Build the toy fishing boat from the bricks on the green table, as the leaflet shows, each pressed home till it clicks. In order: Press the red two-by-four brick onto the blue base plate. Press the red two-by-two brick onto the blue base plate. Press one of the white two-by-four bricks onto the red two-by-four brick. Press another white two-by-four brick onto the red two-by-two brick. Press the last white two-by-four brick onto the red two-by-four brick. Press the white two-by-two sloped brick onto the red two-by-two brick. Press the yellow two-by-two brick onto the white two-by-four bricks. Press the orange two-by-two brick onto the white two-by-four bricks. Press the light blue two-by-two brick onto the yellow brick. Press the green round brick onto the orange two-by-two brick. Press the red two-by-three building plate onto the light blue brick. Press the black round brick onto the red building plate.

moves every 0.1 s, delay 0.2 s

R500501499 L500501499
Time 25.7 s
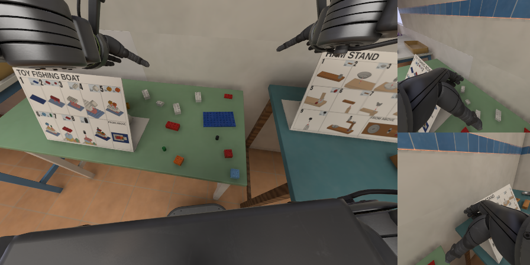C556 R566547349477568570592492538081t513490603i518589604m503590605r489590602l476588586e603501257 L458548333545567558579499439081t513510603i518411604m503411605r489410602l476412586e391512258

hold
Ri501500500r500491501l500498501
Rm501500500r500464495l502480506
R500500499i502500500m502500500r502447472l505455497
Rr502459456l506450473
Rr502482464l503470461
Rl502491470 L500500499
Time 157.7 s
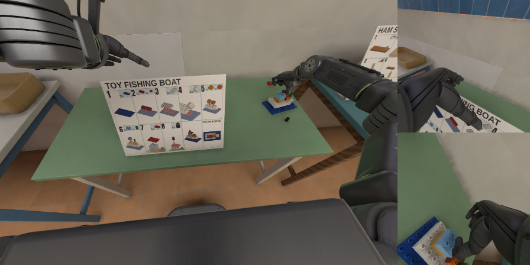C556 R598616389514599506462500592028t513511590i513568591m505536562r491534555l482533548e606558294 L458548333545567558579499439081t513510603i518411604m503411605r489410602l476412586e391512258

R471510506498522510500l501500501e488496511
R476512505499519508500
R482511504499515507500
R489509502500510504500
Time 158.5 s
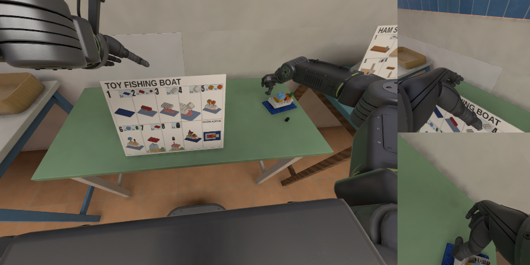C556 R585621392500600499495501600028t513511590i513568591m505536562r491534555l482533550e601558299 L458548333545567558579499439081t513510603i518411604m503411605r489410602l476412586e391512258

hold
B501499500
B506495500
B515486500
B526476500
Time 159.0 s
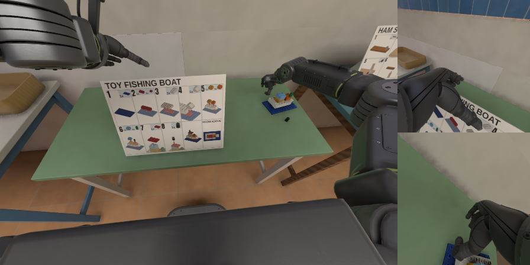C556 R585621392500600500496500600028t513511590i513568591m505536562r491534555l482533550e601558299 L458548333545567558579499439081t513510603i518411604m503411605r489410602l476412586e391512258

B536468500
B542463500
B544461500
B544461500
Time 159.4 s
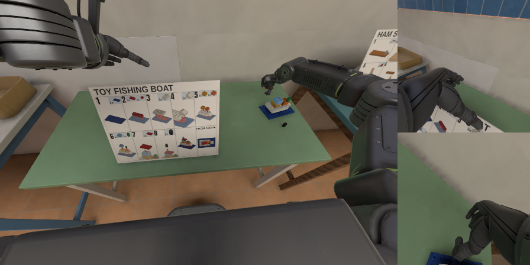C556 R585621393500600500496500600028t513511590i513568591m505536562r491534555l482533550e602558299 L458548333545567559579499439081t513510603i518411604m503411605r489410602l476412586e391512259

B541464500
B534469500
B525477500
B515486500
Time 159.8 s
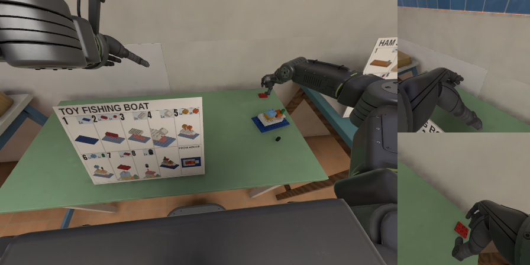C556 R585621392500600500496500600028t513511590i513568591m505536562r491534555l482533550e601558298 L458548333545567558579499439081t513510603i518411604m503411605r489410602l476412586e391512258

hold
hold
hold
hold
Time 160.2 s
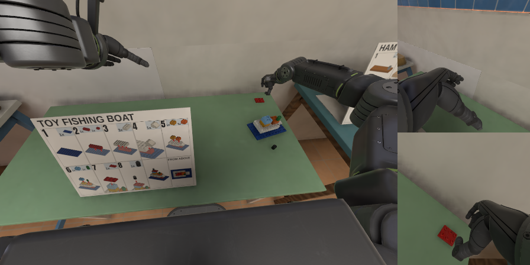C556 R584621392500600499496501600028t513511590i513568591m505536562r491534555l482533550e601558298 L458548332545567558579500439081t513510603i518411604m503411605r489410602l476412586e390512257

hold
R500512501
R499524501500499500500
R499541501
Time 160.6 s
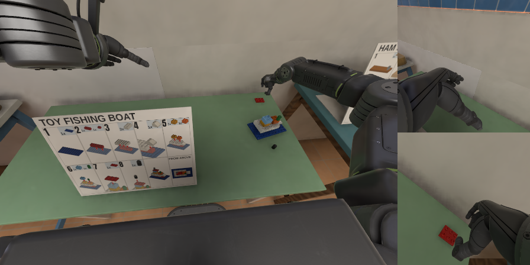C556 R585621392500600500496500600028t513511590i513568591m505536562r491534555l482533550e601558299 L458548333545567558579499439081t513510603i518411604m503411605r489410602l476412586e391512258

R499551501
R499546500
R499534500
R499519499
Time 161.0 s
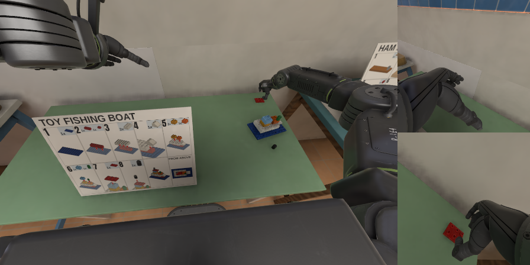C556 R585631393500600499495501600028t513511590i513568591m505536562r491534555l482533550e598563301 L458548333545567558579499439081t513510603i518411604m503411605r489410602l476412586e391512258

hold
R500503499
hold
Ri500499501
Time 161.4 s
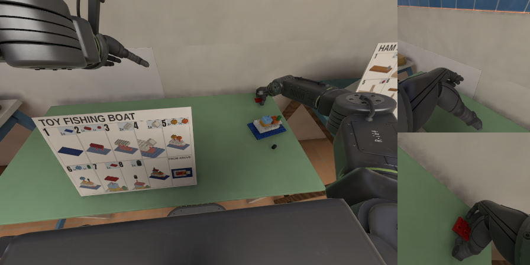C556 R585640393500600499495501600028t513511590i513567591m505536562r491534555l482533550e596568302 L458548333545567558579499439081t513510603i518411604m503411605r489410602l476412586e391512258

hold
Rt500503500i500497501
Rt501505500i501495500
hold
Rt501503500i501495500
Ri500496501
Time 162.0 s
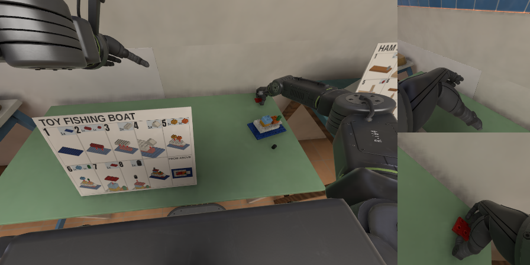C556 R585640393500600500495500600025t513514590i513565591m505536562r491534555l482533550e596568302 L458548333545567558579499439081t513510603i518411604m503411605r489410602l476412586e391512258

Rt500502500i500496501
Rt500502500i500496501
Rt500503500i500495500
Rt500501500i500499500
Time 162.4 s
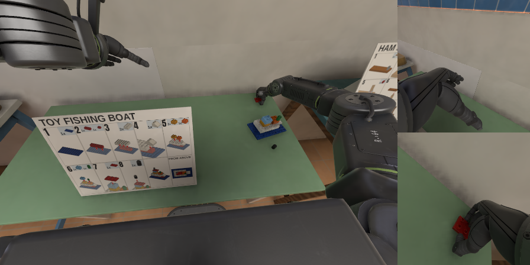C556 R585640393500600500495500600019t514517590i514560591m505536562r491534555l482533550e596568302 L458548333545567558579499439081t513510603i518411604m503411605r489410602l476412586e391512258

R499501498t500503499i500497499m500500498r500500499l500500499
Rm500500497r500500497l500500498
Rt501504499i501495499
Rm500500497l501500498
